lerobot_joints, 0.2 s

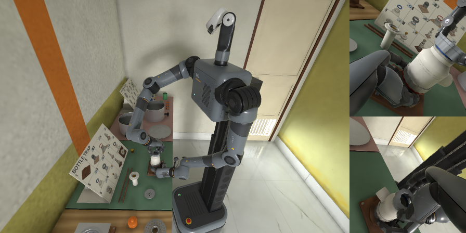R joints 60 30 -95 70 -80 84 33, 365 -75 164, -1 3 -100, -96 -26 0, 47, tips 17 14 124, 26 78 125, 6 77 125, -13 42 57. L joints -8 8 -52 63 33 19 54, 366 -66 42, 16 -91 -37, -97 -22 12, 35, tips 17 -12 124, 27 -82 125, 6 -45 64, -14 -43 57. Torso joints 879. Base. Camera 501 663 930, -28 -79 -54, -95 30 4
{"right_j1.pos": 59.6, "right_j2.pos": 29.9, "right_j3.pos": -95.1, "right_j4.pos": 69.8, "right_j5.pos": -80.0, "right_j6.pos": 83.5, "right_j7.pos": 33.1, "right_grip.pos": 49, "right_thumb_x.pos": 16.7, "right_thumb_y.pos": 14.0, "right_thumb_z.pos": 123.6, "right_index_x.pos": 26.4, "right_index_y.pos": 77.9, "right_index_z.pos": 124.8, "right_middle_x.pos": 5.6, "right_middle_y.pos": 77.3, "right_middle_z.pos": 124.7, "right_ring_x.pos": -13.5, "right_ring_y.pos": 42.2, "right_ring_z.pos": 56.8, "left_j1.pos": -7.7, "left_j2.pos": 7.9, "left_j3.pos": -52.3, "left_j4.pos": 62.8, "left_j5.pos": 32.7, "left_j6.pos": 19.0, "left_j7.pos": 53.8, "left_grip.pos": 36, "left_thumb_x.pos": 16.6, "left_thumb_y.pos": -12.4, "left_thumb_z.pos": 123.7, "left_index_x.pos": 26.8, "left_index_y.pos": -82.1, "left_index_z.pos": 125.1, "left_middle_x.pos": 5.6, "left_middle_y.pos": -44.8, "left_middle_z.pos": 63.6, "left_ring_x.pos": -13.5, "left_ring_y.pos": -42.7, "left_ring_z.pos": 56.6, "t1.pos": 878.7, "forward.pos": 0.0, "left.pos": 0.0, "turn_left.pos": 0.0}

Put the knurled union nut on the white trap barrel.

{"right_j1.pos": 59.8, "right_j2.pos": 28.8, "right_j3.pos": -95.5, "right_j4.pos": 68.4, "right_j5.pos": -80.1, "right_j6.pos": 84.3, "right_j7.pos": 33.6, "right_grip.pos": 33, "right_thumb_x.pos": 19.7, "right_thumb_y.pos": 46.0, "right_thumb_z.pos": 115.9, "right_index_x.pos": 25.5, "right_index_y.pos": 60.8, "right_index_z.pos": 121.9, "right_middle_x.pos": 5.6, "right_middle_y.pos": 59.3, "right_middle_z.pos": 119.8, "right_ring_x.pos": -13.3, "right_ring_y.pos": 41.8, "right_ring_z.pos": 56.9, "left_j1.pos": -7.7, "left_j2.pos": 7.9, "left_j3.pos": -52.3, "left_j4.pos": 62.8, "left_j5.pos": 32.7, "left_j6.pos": 19.1, "left_j7.pos": 53.8, "left_grip.pos": 20, "left_thumb_x.pos": 21.7, "left_thumb_y.pos": -44.2, "left_thumb_z.pos": 116.7, "left_index_x.pos": 23.7, "left_index_y.pos": -51.0, "left_index_z.pos": 117.4, "left_middle_x.pos": 5.6, "left_middle_y.pos": -44.3, "left_middle_z.pos": 64.2, "left_ring_x.pos": -13.4, "left_ring_y.pos": -42.7, "left_ring_z.pos": 56.5, "t1.pos": 878.8, "forward.pos": 0.0, "left.pos": -0.2, "turn_left.pos": 0.0}
